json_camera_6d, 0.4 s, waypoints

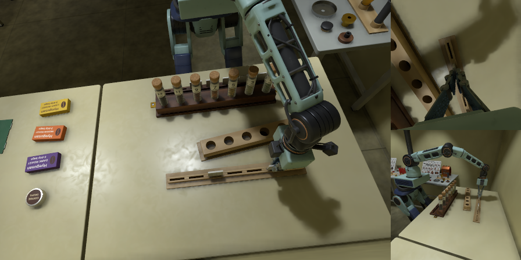R 246 106 677, 8 44 90, 9 89 -44, 4. Base. Camera 728, -8 -44 -90
{"arm": {"position": [0.246, 0.106, 0.677], "rotation": [0.993, -0.118, -0.028, 0.094, 0.892, -0.442], "gripper": 0.004}, "base": [0.000, 0.000, 0.000]}

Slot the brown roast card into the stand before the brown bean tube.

{"arm": {"position": [0.218, 0.062, 0.646], "rotation": [0.993, -0.117, -0.028, 0.093, 0.892, -0.443], "gripper": 0.000}, "base": [0.000, 0.000, 0.000]}
